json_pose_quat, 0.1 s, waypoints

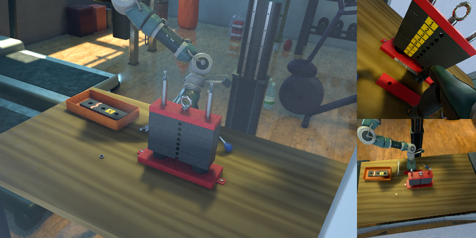R 358 -89 842, 0 0 -100, 100 -1 0, 65, tips 15 6 125, 24 86 126, 6 87 125, -10 40 66, -21 39 59. Base. Camera 1184 241 1395, -80 -35 -49, -44 90 7
{"arm": {"position": [0.358, -0.089, 0.842], "rotation": [0.001, 0.710, 0.705, -0.002], "gripper": 0.065, "thumb": [0.015, 0.006, 0.125], "index": [0.024, 0.086, 0.126], "middle": [0.006, 0.087, 0.125], "ring": [-0.010, 0.040, 0.066], "little": [-0.021, 0.039, 0.059]}, "base": [0.000, 0.000, 0.000]}

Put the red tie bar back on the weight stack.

{"arm": {"position": [0.356, -0.089, 0.839], "thumb": [0.015, 0.007, 0.125], "middle": [0.006, 0.085, 0.125], "ring": [-0.010, 0.041, 0.065], "little": [-0.022, 0.039, 0.059]}}
